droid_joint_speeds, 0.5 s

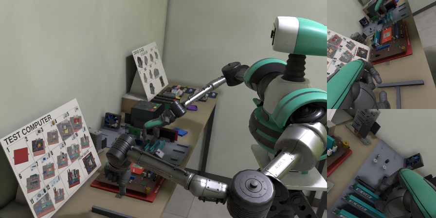R joints 62 77 -89 111 28 -49 80, 472 -360 858, 5 -1 -100, 95 -30 5, 2, tips 15 37 124, 24 53 126, 6 54 125, -10 40 65, -21 39 59. L joints 60 47 -54 81 98 -75 -56, 527 194 967, -1 0 -100, -18 98 0, 8, tips 18 -30 107, 18 -64 108, 7 -44 74, -10 -41 66, -22 -39 60. Torso joints 318. Base. Camera 435 1057 1565, -1 -94 -35, -99 -3 10

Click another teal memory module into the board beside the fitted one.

[0.02, 0.02, 0.02, 0.03, 0.04, -0.02, -0.04, 1.00, 0.002, 0.020, -0.010, -0.003, -0.011, -0.004, 0.000, -0.012, -0.007, 0.000, -0.002, -0.007, 0.002, 0.002, -0.005, 0.00, 0.00, 0.00, 0.00, 0.00, 0.00, 0.00, 0.92, 0.000, 0.000, 0.000, 0.000, 0.000, 0.000, 0.000, 0.000, 0.000, 0.000, 0.000, 0.000, 0.000, 0.000, 0.000, 0.000, 0.000, 0.000, 0.000]
